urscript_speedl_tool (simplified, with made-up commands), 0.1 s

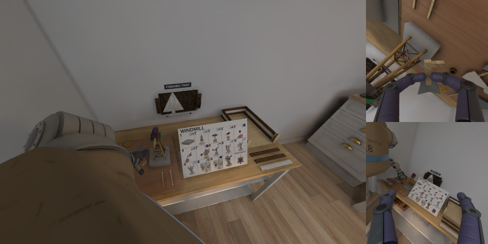R 447 268 -30, -63 7 77, 73 -30 62, 126, tips 0 -74 146, 0 74 147. L -222 599 386, 14 79 60, -67 52 -53, 6, tips 0 14 130, 0 -9 131. Base. Head 48 41. Camera 724, 0 66 76, 100 0 0

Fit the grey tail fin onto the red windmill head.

right: speedl(in_tool([0.000, 0.000, 0.000, 0.00, 0.00, 0.00]), a=5)
right: rq_move(0)
right: set_thumb([0.000, 0.000, 0.000])
right: set_index([0.000, 0.000, 0.000])
left: speedl(in_tool([-0.202, -0.147, 0.086, 0.99, 0.10, -0.25]), a=5)
left: rq_move(255)
left: set_thumb([0.000, 0.000, 0.000])
left: set_index([0.000, 0.000, 0.000])
set_base([0.000, 0.000, 0.00])
set_head([0.00, 0.00])
